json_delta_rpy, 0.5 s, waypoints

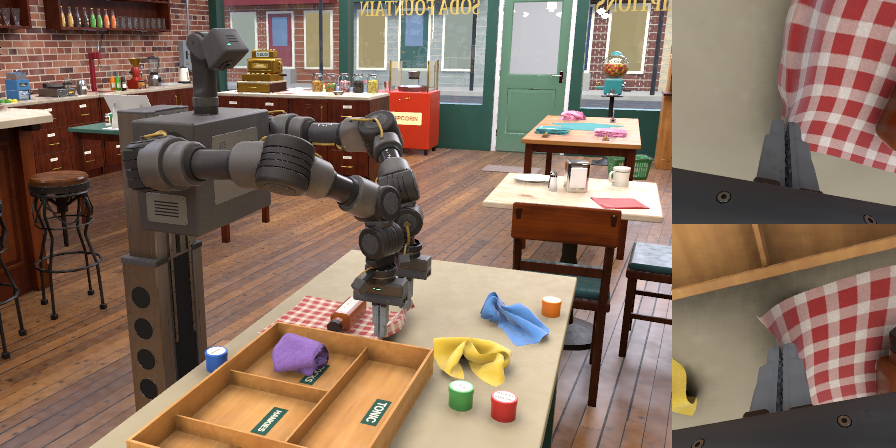R 576 -149 44, 0 2 -100, -100 -1 0, 2. L 578 23 44, 0 -3 -100, -100 -1 0, 2. Base. Camera 1024 -1427 657, -38 88 -26, 92 40 0

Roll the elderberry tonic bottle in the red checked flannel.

{"right": {"position": {"x": -29.5, "y": -0.9, "z": 38.7}, "rotation": {"roll": 3.2, "pitch": -4.1, "yaw": -0.2}, "grip": 0.00}, "left": {"position": {"x": -28.7, "y": 1.2, "z": 38.5}, "rotation": {"roll": -3.3, "pitch": -4.1, "yaw": 0.0}, "grip": 0.05}}
